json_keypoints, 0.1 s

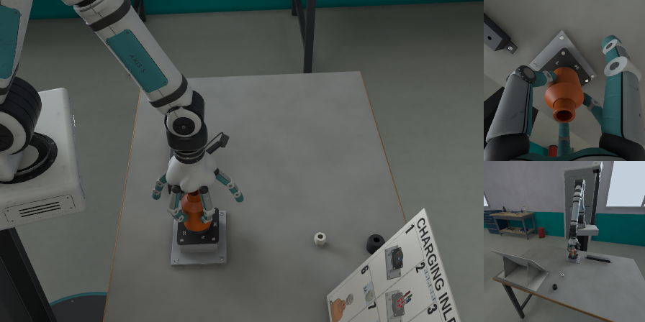R 378 -83 109, 0 0 -100, -34 -94 0, 55, tips 0 -35 146, 90 -29 145, 20 29 146, -21 28 146, -89 -29 145. Base. Camera 262 -932 1035, 18 70 -69, 96 -28 -3
{"arm": {"points": [378.5, -83.0, 229.1, 390.9, -47.6, 109.1, 365.5, -117.8, 109.0], "thumb": [0.0, -35.2, 146.4], "index": [89.5, -28.6, 145.2], "middle": [19.7, 29.4, 146.3], "ring": [-21.4, 28.1, 146.5], "little": [-89.0, -29.1, 145.3]}, "base": [0.0, 0.0, 0.000]}

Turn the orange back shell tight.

{"arm": {"points": [379.1, -82.7, 229.7, 400.1, -61.4, 109.7, 357.7, -103.3, 109.7], "thumb": [0.0, -21.6, 140.8], "index": [89.4, -28.6, 145.3], "middle": [13.3, 19.1, 141.8], "ring": [-14.2, 18.8, 142.1], "little": [-88.8, -29.1, 145.4]}, "base": [0.0, 0.1, 0.000]}
